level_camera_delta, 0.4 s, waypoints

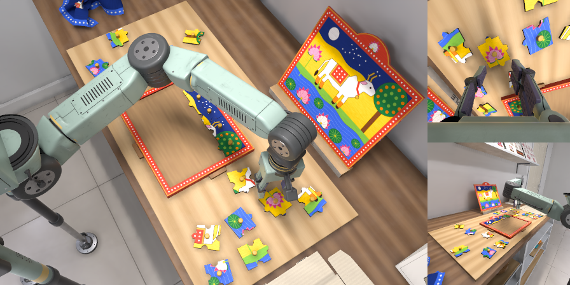R 143 864 346, -1 100 0, -98 -1 -18, 50. Base. Camera 1764, 0 88 47, 100 0 0

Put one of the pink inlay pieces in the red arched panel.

R514500481500500499500 B500500500
